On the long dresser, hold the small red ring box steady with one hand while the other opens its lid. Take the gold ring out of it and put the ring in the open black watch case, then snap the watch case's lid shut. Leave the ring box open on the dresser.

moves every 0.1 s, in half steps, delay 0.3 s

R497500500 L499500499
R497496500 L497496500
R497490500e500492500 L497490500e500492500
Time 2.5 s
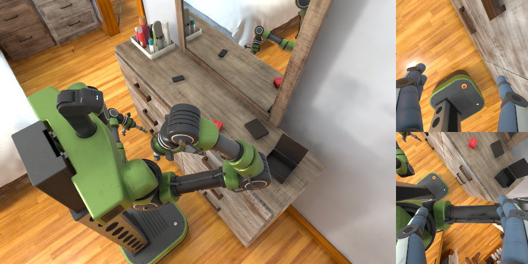C557 R479671338516595525598481508126t500425646i512574647m488574647e537684329 L382845476509599509600491501126t500575645i512426647m488426647e384801389

R496480499e500480500 L499480501e500480500
R496468499e500470500 L500470500e500468500
R497458497e500460500 L500458500e500458500
R499448499e499450501 L499448499e500452500
R499438499e499442501 L499438499e499448501
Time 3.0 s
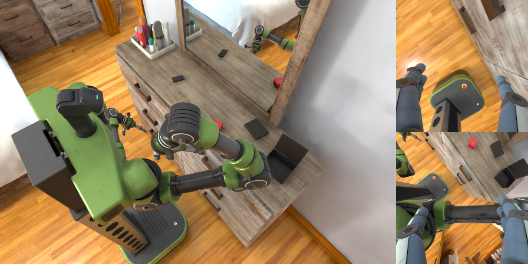C557 R479668338516595525598481508126t500425646i512574647m488574647e537681329 L382843476509599509600491501126t500575645i512426647m488426647e384799389

R497436500e497440503 L497438500e499446501
R496438499e499440501 L497440500e499446501
R496444499e500444503 L497444500e499446501
R497446500e500446503 L499446499e500446500
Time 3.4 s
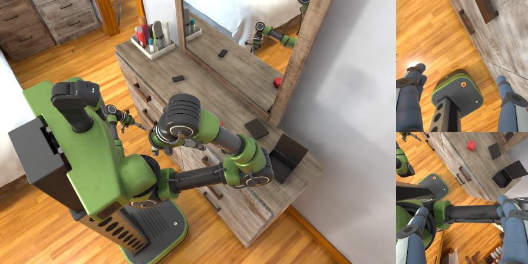C557 R479659338516595525598481508126t500425646i512574647m488574647e537672329 L382833476509599509600491501126t500575645i512426647m488426647e383791389

R497446500e500446503 L499444499e500446500
R497444500e500446503 L499444499e500446500
R496446499e500446500 L500446500e500446500
R496444499e500446500 L499446501e500446500
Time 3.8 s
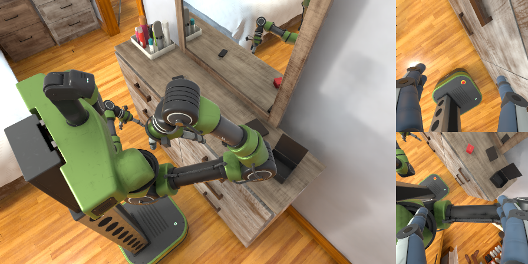C557 R479651338516595525598481508126t500425646i512574647m488574647e537663329 L382825476509599509600491501126t500575645i512426647m488426647e383782389

R496446499e500448500 L497448500e500446500
R497444500e500446503 L497444500e500446500
R497446500e500448503 L499446499e500446500
R497444500e500446503 L499444499e500446500
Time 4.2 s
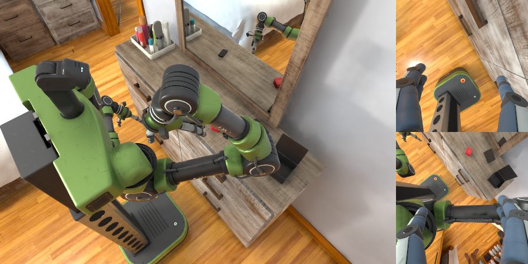C557 R479640338516595525598481508126t500425646i512574647m488574647e537653329 L382815476509599509600491501126t500575645i512426647m488426647e383772389

R499446499e500448500 L499448499e500446500
R497446497e500448500 L497446500e500446500
R496446499e500448500 L497446500e500446500
R496446499e500446503 L497446500e500446500
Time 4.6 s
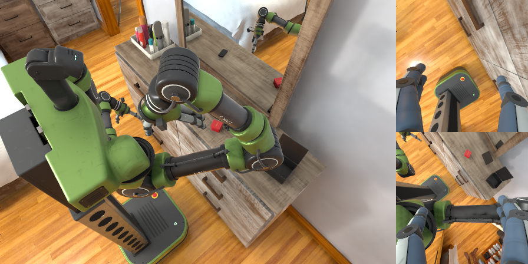C557 R479631339516595525598481508126t500425646i512574647m488574647e537644329 L382805476509599509600491501126t500575645i512426647m488426647e383763389

R497446500e500448503 L499446499e500446500
R497448500e500448503 L500448500e500446500
R497444500e500446503 L500446500e500446500
R496446499e501446501 L497446500e500446500
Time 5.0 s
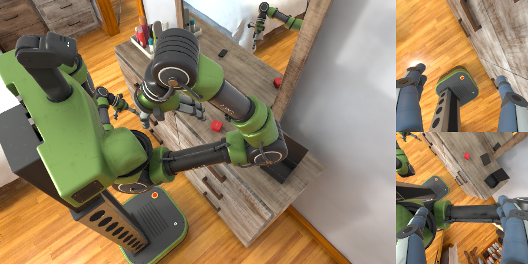C557 R479623338516595525598481508126t500425646i512574647m488574647e537635329 L382798476509599509600491501126t500575645i512426647m488426647e383754389

R496444499e500446500 L497446500e500446500
R496446499e500448500 L497446500e500446500
R496448499e501450501 L499450499e500446500
R497456500e503456503 L499456499e500446500
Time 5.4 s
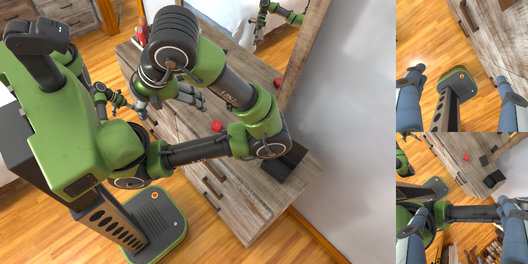C557 R479614338516595525598481508126t500425646i512574647m488574647e537626329 L382789476509599509600491501126t500575645i512426647m488426647e383745389

R497468500e503466503 L499468499e501456499
R497480500 L497480500e500470500
hold
hold
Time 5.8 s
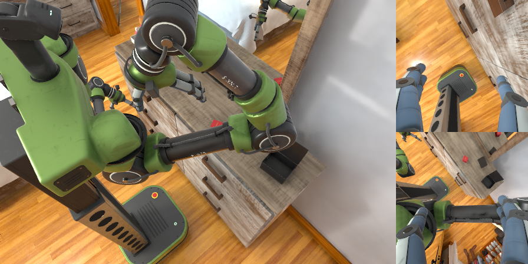C557 R479606338516595525598481508126t500425646i512574647m488574647e537619329 L382781476509599509600491501126t500575645i512426647m488426647e384736389

hold
R509504506499496513500t500503500i500497500m500497500 Lt500497500i500504500m500504500
R523512514497490525500t500511500i500489500m500489500 Lt500488500i500512500m500512500
R541530532493482547500t500512500i500489500m500489500 Lt500488500i500512500m500512500
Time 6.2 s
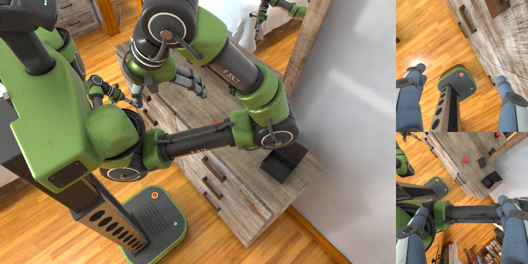C557 R479605339516595525598481508126t500425646i512574647m488574647e537617329 L382779476509599509600491501126t500575645i512426647m488426647e384735389

R554548548489476562500t500511499i500489499m500489499 Lt500489500i500511500m500511500
R556560560484472574500t500511499i500490499m500490499 Lt500489500i500511500m500511500
R547564569484470577500t500511500i500489500m500489500 Lt500489500i500511500m500511500
R528554572487470579500t500503500i500498500m500498500 Lt500489500i500511500m500511500
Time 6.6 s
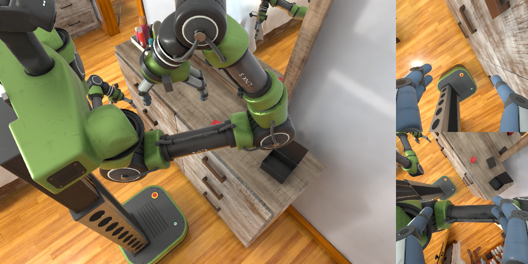C557 R484609342493597523599503517106t500438646i512561647m488561647e539634338 L381779476509599509600491501106t500562646i512439647m488439647e383735389

R508542572489472582500t500511501i500491501m500491501 Lt500489500i500511500m500511500
R491518572492478582500t500502500i500499500m500499500 Lt500489500i500511500m500511500
R479496572497484583500t500511500i500492500m500492500 Lt500489500i500511500m500511500
R475472577498492585500t500500499i500498500m500498500 L499498499t500489500i500512500m500512500
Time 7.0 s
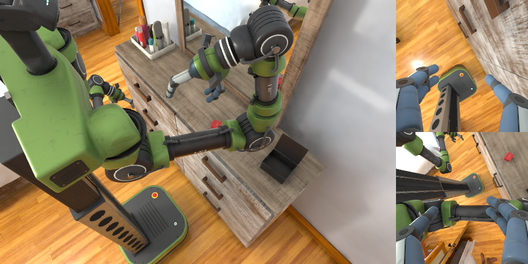C557 R490619355441581509578553532084t500450646i512551647m488551647e533665353 L382779476509599509600491501075t500547646i512454647m488454647e384735389

R477454578501498588500t500507500i500494500m500494500 Lt500488500i500512500m500512500
R484440585499506589500t500497500i500501500m500501500 Lt500488500i500512500m500512500
R494432589499512589500 Lt500496499i500503499m500503499
R507432596498518588500 Lt500488497i500510498m500510498
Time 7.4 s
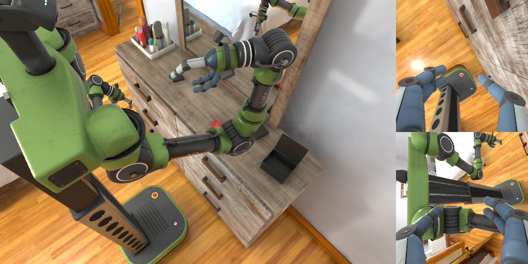C557 R486615367413549504547581535076t500454645i512547647m488547647e523685360 L382779476509599509600491501051t500535646i512466647m488466647e384735389

R519434603497522586500 Lt500496499i500503499m500503499
R534440609492528585500 Lt500489497i500509498m500509498
R546450616488532584500 Lt500499500i500501500m500501500
R559464620484536582500 Lt500503501i500498501m500498501
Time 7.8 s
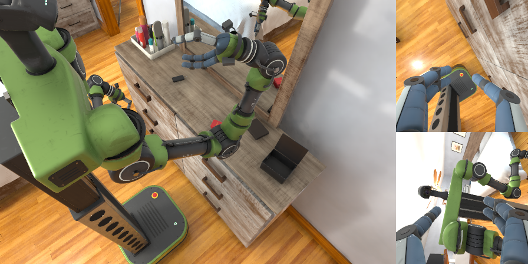C557 R488601385401494513499595533079t500451646i512548647m488548647e513697363 L382779476509599509600491501031t500524644i512476646m488476646e384735389

R569478624481538579500 L501498499500502500500t500506502
R578496624475538577500 L518486501504510501500
R582512622471536575500 L544472504510520501500
R586530618467530577500 L582452505517536503500
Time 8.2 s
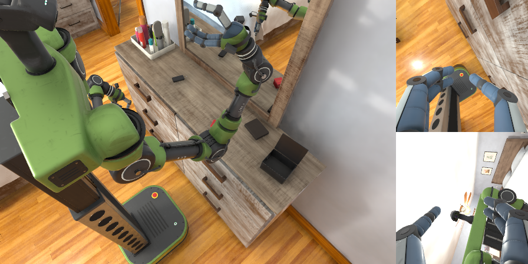C557 R497594403415457531465589529080t500451646i512548647m488548647e502707364 L382779476509599509600491501031t500525645i512476646m488476646e384735389

R585548614463526578500 L612438500521550501500
R583566607460520578500 L630430496527560501500
R576578597460516575500 L630432493528562500500
R559574574468510561500 L606446492525552500500
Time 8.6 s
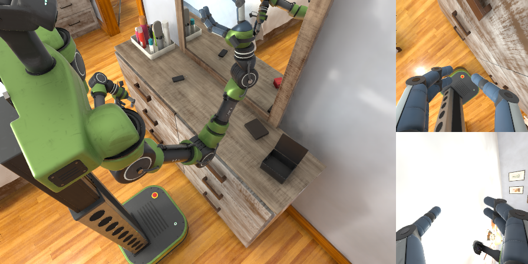C557 R514599427452432556430568522080t500451646i512548647m488548647e491716363 L396771477510598517598494479034t500526645i512475646m488475646e380735387

R540564551475508545500 L576462491521542498500
R526552537481504534500 L554474491517532497500
R521546529482504530500 L545480491516530498500
R520546531482502530500 L544480493516528498500
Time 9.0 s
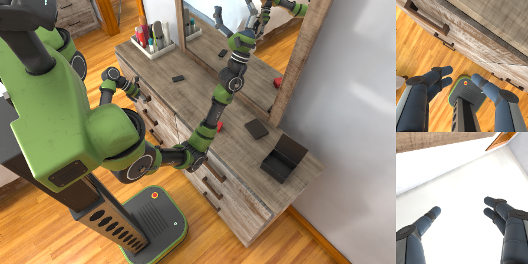C557 R524610439477431569413546517080t500451646i512548647m488548647e483721361 L412763476515595526588499453034t500526645i512475646m488475646e374735389

R526570539475506537500 L556476488523540500500
R532602551464510546500 L572472484533554498500
R532630553455514551500 L585468479541568498500
R527646549450518549500 L589468478545574497500
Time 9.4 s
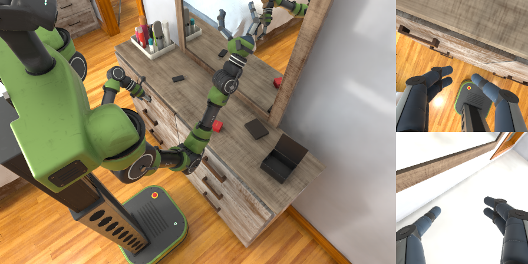C557 R530621446494438578405528515080t500451646i512548647m488548647e479723360 L422759475522592533576506435034t500526645i512475646m488475646e372735390

R519654538447520543500 L589470475547576495500
R512658528442520539500 L590472474547576495500
R504660516440520533500 L590474471547576495500
R497660506437520530500 L592476469547578495500
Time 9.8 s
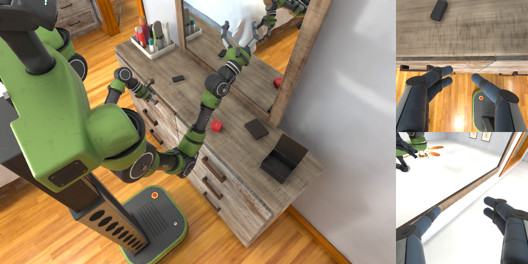C557 R535643454514459590402508519080t500451646i512548647m488548647e472727357 L435754472537583542548522415034t500526645i512475646m488475646e369735392

R490660493437520527500 L592480469545578494500
R481660482437518527500 L592482469545578494500
R473656471437516527500 L590484468544578493500
R469654461437514527500 L592486467544578493500
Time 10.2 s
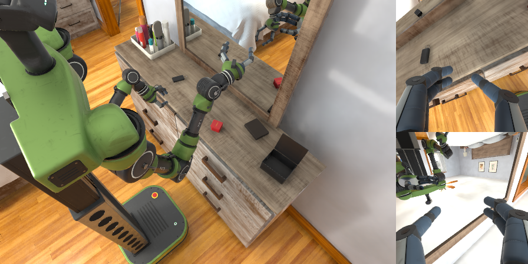C557 R535675456531501595405497531080t500451646i512548647m488548647e467730354 L453750467561568541505548412034t500526645i512475646m488475646e368736396

R461648451438512526500 L590490465542578494500
R454646444438510526500 L589492467542578494500
R448642435438508526500 L587496468541580495500
R443638430438508526500 L585500468541580495500
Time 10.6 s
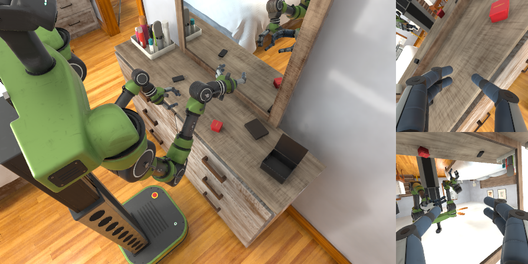C557 R531698451535535587408495539080t500451646i512548647m488548647e462732350 L467748462577558527475566429034t500526645i512475646m488475646e371737403

R441634426441506526500 L579506468540582497500
R440632424442504525500 L575510470538582498500
R440630424446502523500 L568514471537582500500
R440628427449500520500 L563518473534582503500
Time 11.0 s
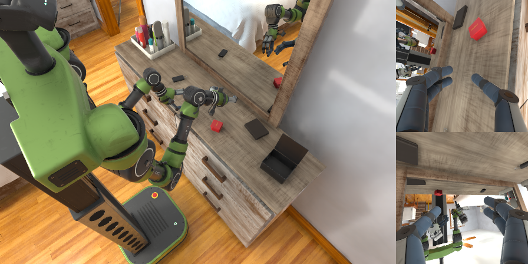C557 R522723439531567568411496545080t500451646i512548647m488548647e458734345 L482748456586552502452580464034t500526645i512475646m488475646e380737411

R453612440459498516500 L558524475533580504500
R467592454468494510500 L551526477528580505500
R483558472 L539526483524570507500
R491530486490496502500 L527522487518556507500
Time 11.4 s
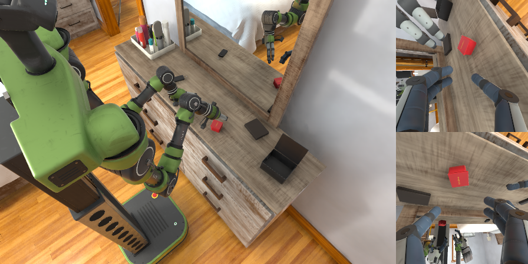C557 R511747426521588543411498546080t500451646i512548647m488548647e454735339 L494752450578555469445583511034t500526645i512475646m488475646e391736419

R496508496 L514514491511534506500
hold
L499502496503506500500
hold
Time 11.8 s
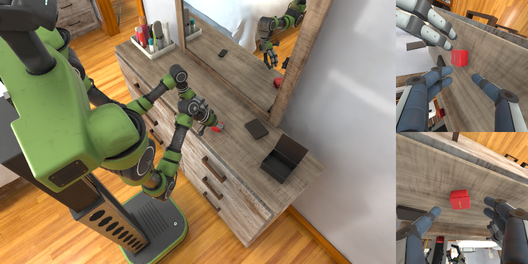C557 R510753424519591538410500544080t500451646i512548647m488548647e453736337 L498756448564561453450579536034t500526645i512475646m488475646e401733424

hold
hold
hold
hold
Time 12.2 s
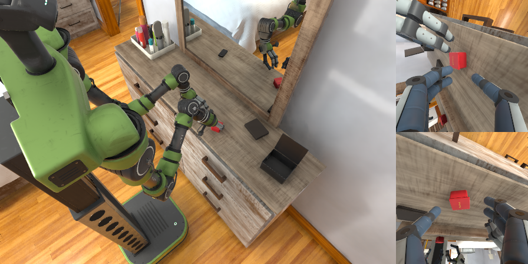C557 R510752424519591538410500544080t500451646i512548647m488548647e453736337 L498756448563562453451579537034t500526645i512475646m488475646e401733424

L500496497
R497498497
hold
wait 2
R507512507503500500500t500502500i500498500m500498500
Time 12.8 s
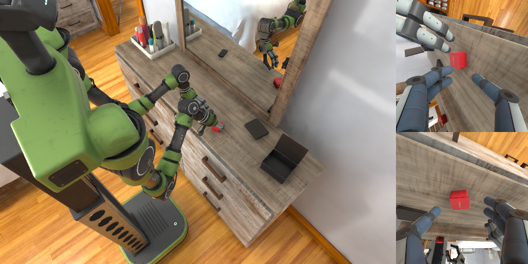C557 R510752424519591538410500544080t500451646i512548647m488548647e453736337 L498755448563562453451579537034t500526645i512475646m488475646e402733424

R516528515504498499500t500505500i500496500m500496500 L499500499
R524544524506498497500i500496500m500496500 L504502496
R524554527506496497500t500504500i500495500m500495500 L510506493
R519556524506498497500t500505500i500496500m500496500 L520512488500498500500
R511554517506498497500t500503500 L525516486
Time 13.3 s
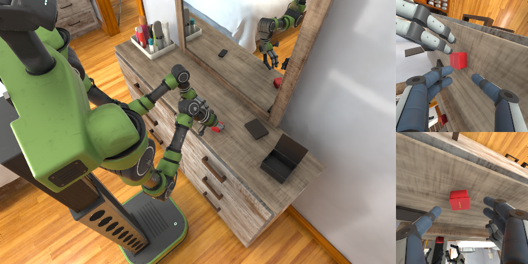C557 R511755425519590539410500544074t500454646i512546647m488546647e453736337 L498756448563562453451579537034t500526645i512475646m488475646e402733424

R506544508t500501500i500499500m500499500 L531518483
R501532501t500506499i500495499m500495499 L532518481500498500500
R500518500t500503500i500497500m500497500 L534518480
R499508499t500505500i500495500m500495500 L532518481
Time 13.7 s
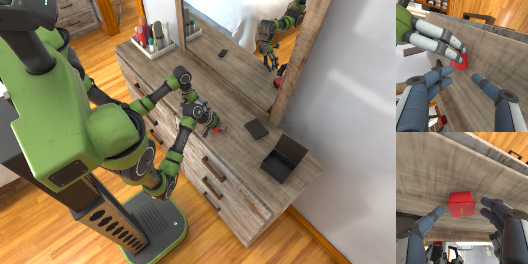C557 R514764429520589542410500543066t500459646i512542647m488542647e453736337 L502758446563562453450579536034t500526645i512475646m488475646e403732424

Rt500505500i500495500m500495500 L527516484
Rt500505500i500495500m500495500 L520512488
Rt500505500i500495500m500495500 L511508491500498500500
Rt500505500i500495500m500495500
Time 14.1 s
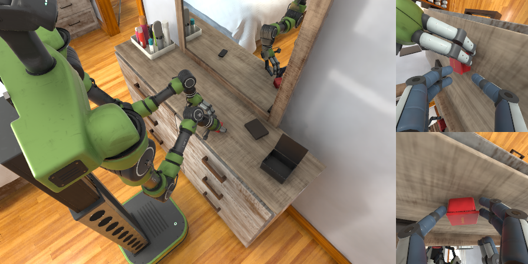C557 R515768430520588542410500543057t500463645i512538647m488538647e453736336 L507761443564562454450579536034t500526645i512475646m488475646e406731424

Rt500505500i500495500m500495500
Ri500497500m500497500
Rt500512497i500491498m500491498
Rt500521493i500485496m500485496
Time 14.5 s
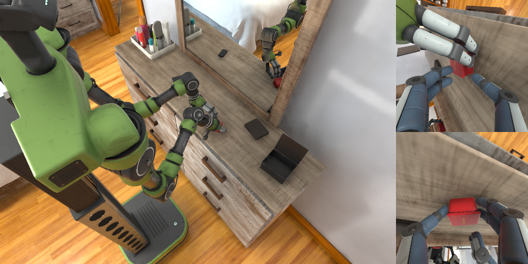C557 R515768430520588542410500543047t500468646i512532647m488532647e453736336 L510763442564562454450579536034t500526645i512475646m488475646e407731423

Rt500523492i500482495m500482495 L503498497
Rt500523492i500481495m500481495 L510500496500502500500
Rt500522493 L518498493500504500500
L520496491
L517488491500504500500
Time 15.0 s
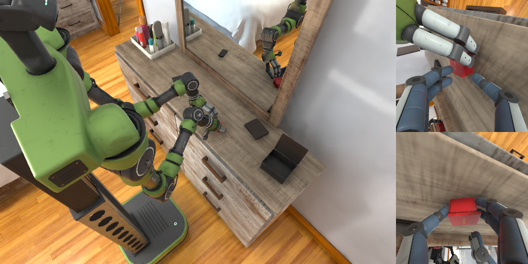C557 R515768430520588542410500543044t500471645i512532646m488532646e453736336 L510763442564562454450579536034t500526645i512475646m488475646e407731424

L508482494
L506476494
L507470493
L515462490t500498500
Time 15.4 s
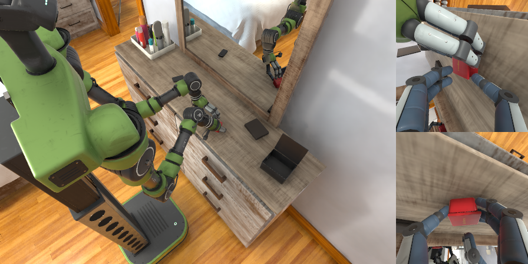C557 R515768430520588542410500543044t500471645i512532646m488532646e453736336 L513762440563562453450579537034t500526645i512475646m488475646e410730424

L522456486
L532454481
L542454477t500494499
L542462477t500498499
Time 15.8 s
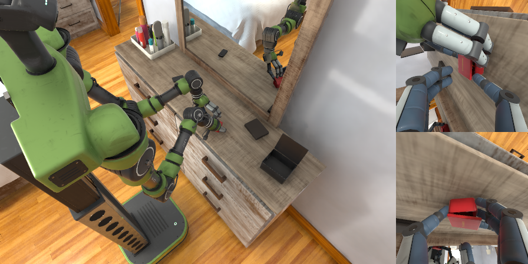C557 R515768429520588542410500543044t500470645i512531646m488530646e453736336 L515756439562562453450578537038t500531646i512475646m488475646e413729425

L538470478
L527480484t500501500
L515490490
hold
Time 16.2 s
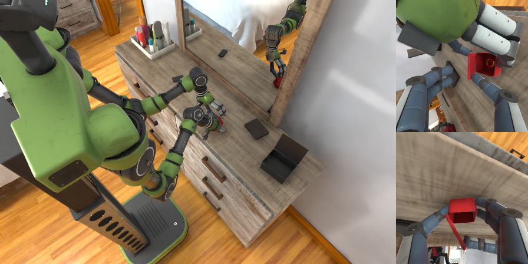C557 R515768430520588542410500543044t500470645i512531646m488531646e453736336 L522750436563562453450579537033t500525645i512475646m488475646e419726425

hold
L497498500
hold
hold
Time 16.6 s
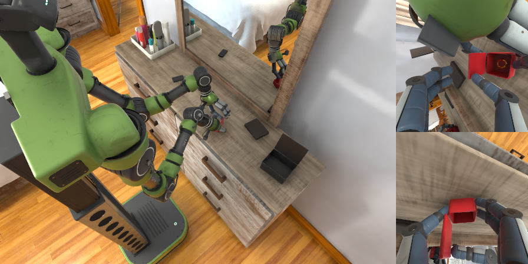C557 R515768430520588542410500543044t500470645i512531646m488531646e453736336 L524749435563562452450579537034t500526645i512475646m488475646e421725425

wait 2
Rt500512497i500491498m500491498
Rt500501500i500499500m500499500
Rt500498500i500501500m500501500
Rt500497500i500502500m500502500
Rt500497500i500504500m500503500
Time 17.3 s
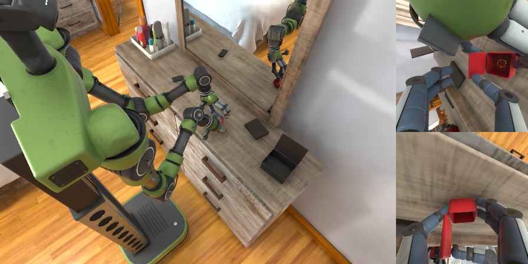C557 R515768430520588542410500543046t500469645i512532646m488532646e453736336 L524749435563562452450579537034t500526645i512475646m488475646e421725425

Rt500493500i500507500m500506500
Ri500505500
hold
hold
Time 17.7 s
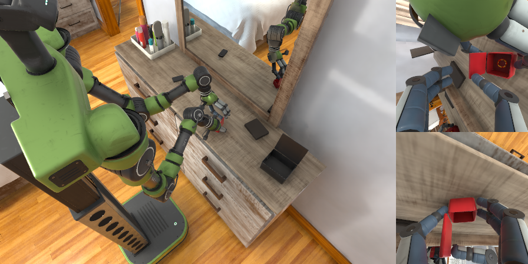C557 R515768430520588542410500543054t500465645i512536646m488535646e453736336 L524749435563562452450579537034t500526645i512475646m488475646e421725425

hold
R497488489t500495500i500504500m500505500
R495468470
R501450439499502499500
R506438405496502499500m500501500
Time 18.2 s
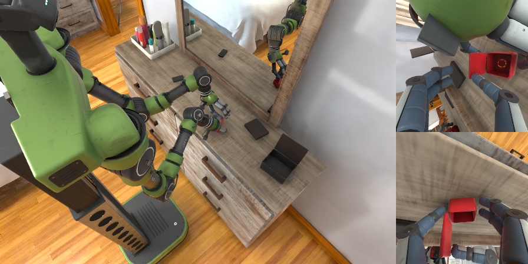C557 R515767429520588542410500543065t500458645i512541646m488541646e453736336 L524749435563562452450579537034t500526645i512475646m488475646e421725425

R514442377493502499500
R520450357493502499500
R525462351493502499500 L503498494
R530472347493502499500 L513498490
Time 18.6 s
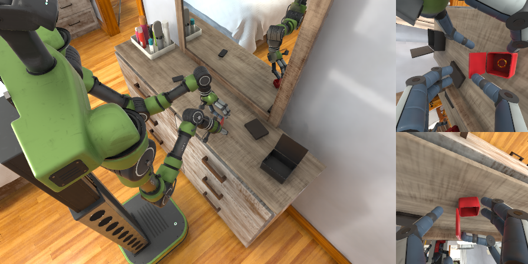C557 R516758413521589540410501543070t500456645i512542646m488543646e450737329 L524749435563562452450579537034t500526645i512475646m488475646e421725425

R528480360494502497500 L511498491507506496500
R526488380494502497500 L499498499520516491500
R518494414t500509500i500491500m500491500 L480498509534530486500
R508498452t500513500i500488500m500488500 L468500513544540481500
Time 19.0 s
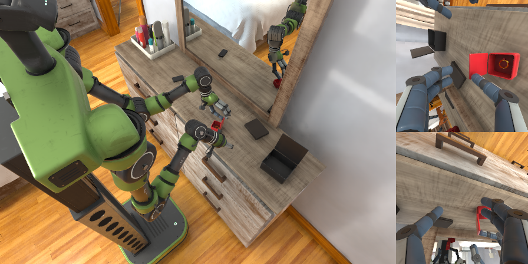C557 R520753391521590538410503544070t500456645i512543646m488543646e441737317 L526749434562562452451579538034t500526645i512475646m488475646e422725425

Rt500512500i500488500m500488500 L459504516552546478500t500509500i500491500m500491500
Rt500512500i500488500m500488500 L458506515555550475500t500517500i500483500m500483500
Rt500503500i500497500m500498500 L456510513556550477500t500516500i500484500m500484500
Rt500510498i500492499m500492499 L456512510556550477500
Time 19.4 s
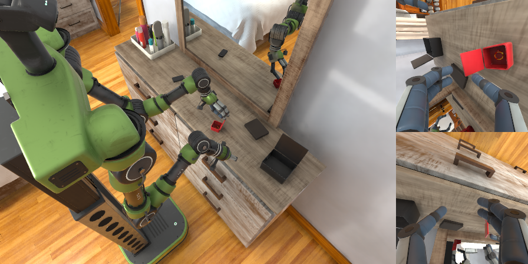C557 R522753380522591536410504544049t500467645i512532647m488533646e436736313 L522749435559566454468572562038t500528645i512473646m488473646e417727423

Rt500501500i500499500m500499500 L456514510556550477500
Rt500508499i500493499m500493499 L456518507555550475500
Rt500499501i500499500m500499500 L456520507555550475500
Rt500505499i500496499m500496499 L456524505555548475500
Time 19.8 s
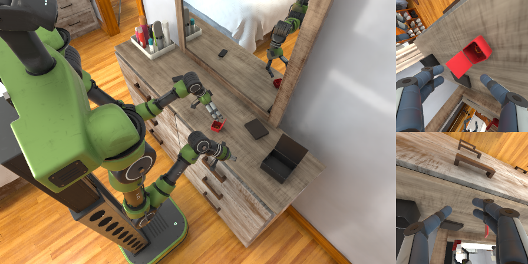C557 R522753380522591536411504544033t500475644i512525646m488525646e436736313 L515751438556572460500549587068t500544645i512458646m488458646e407732419

Rt500498501i500501501m500501501 L459522505554546477500
Rt500498501m500501501 L462522502549542478500
R499498499 L470518502537532483500
L483510500521518490500
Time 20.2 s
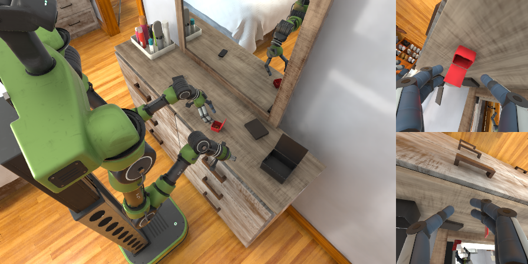C557 R522753380522591536411504544027t500478644i512522646m488523646e436736313 L508755439556576467531518593069t500544645i512458646m488458646e394736415

L492504500
hold
hold
hold
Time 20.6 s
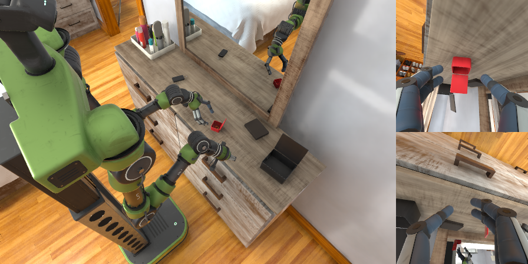C557 R522753380522591536411504544032t500475645i512524647m488524647e436736313 L505757440557577471545500589069t500544645i512458646m488458646e386737412

L507508493
L517518489
L528530483
L532536481
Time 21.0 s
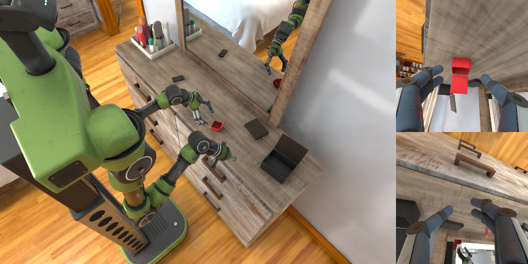C557 R522753380522591536411504544032t500475645i512524647m488524647e436736313 L505758439557577471545500589069t500544645i512458646m488458646e386737412

L535538481
L532534481t500496500i500504500m500504500
L525526486t500497500i500502500m500502500
L517518489t500492500i500506500m500506500
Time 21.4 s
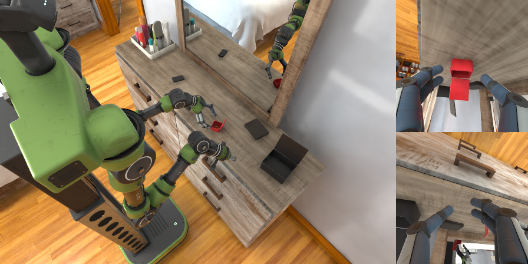C557 R523753380522591536411504545032t500475645i512524647m488524647e436736313 L511764436557577471545500589069t500544645i512458646m488458646e389736413

L510508493t500498500i500501500m500501500
L503504497t500494500i500505500m500505500
Lt500501500i500501500m500501500
Lt500496500i500504500m500504500
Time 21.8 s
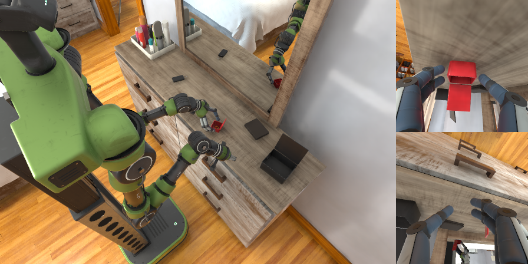C557 R523753380522591536411504545032t500475645i512524647m488524647e436736313 L514767435557577471545500589059t500538645i512462646m488462646e392736413

Lt500495500i500505500m500505500
hold
Lt500495500i500505500m500505500
Lt500495500i500505500m500505500
Lt500498500i500501500m500501500
